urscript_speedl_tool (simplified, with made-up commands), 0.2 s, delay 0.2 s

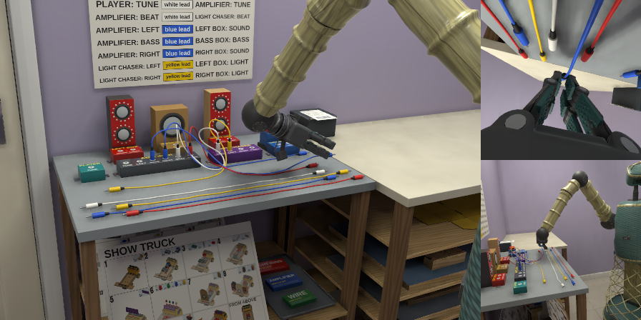R 242 437 1321, 81 47 34, -37 -3 93, 11. Base. Camera 503, 1 34 94, 100 -3 0

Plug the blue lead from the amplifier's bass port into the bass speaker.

speedl(in_tool([-0.091, 0.043, -0.126, 0.19, 0.27, 0.60]), a=5)
rq_move(242)
set_base([0.000, 0.000, 0.00])
